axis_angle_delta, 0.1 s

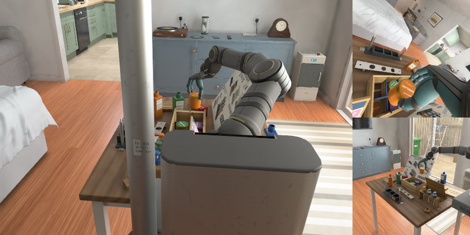R 616 75 246, 2 2 -100, 75 66 3, 44, tips 12 9 105, 18 66 105, 3 65 105. Base. Camera -500 57 692, 89 8 -44, 9 -100 1

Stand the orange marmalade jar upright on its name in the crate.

position: 1.3 -1.3 -5.6; rotation: -0.45 0.43 -0.78 2.4; gripper: 2.9; thumb: 0.0 0.8 0.0; index: 0.0 -0.5 0.0; middle: 0.0 -0.2 0.0
base: 0.0 0.0 0.0
